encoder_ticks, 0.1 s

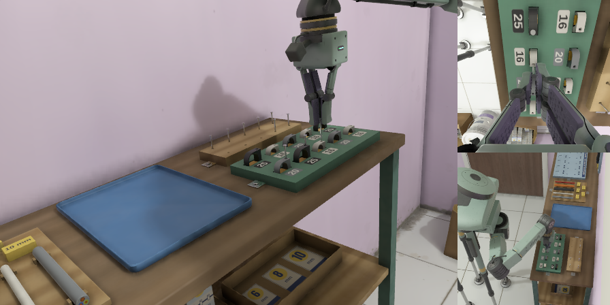R joints 80 106 -61 129 -59 101 -34, 533 -55 82, 0 0 -100, 100 1 0, 5. Torso joints 557. Base. Camera 150 525 268, 71 -62 -33, -68 -72 -13
2958,3251,1358,3518,1382,3199,1663,5,557,0,0,2048

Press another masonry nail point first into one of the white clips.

2959,3243,1347,3528,1369,3191,1665,0,557,0,0,2048
